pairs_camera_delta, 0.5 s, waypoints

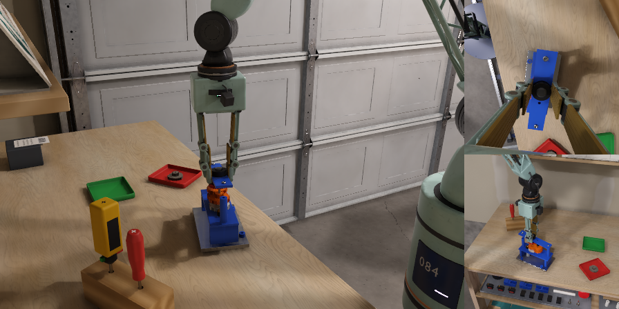R -32 41 1099, 0 93 37, -98 7 -17, 39. Camera 1482, 0 -93 -37

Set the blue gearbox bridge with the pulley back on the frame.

position x=+0 y=+1 z=+3 rotation rx=+5.8 ry=-0.4 rz=+1.0 grip=-12
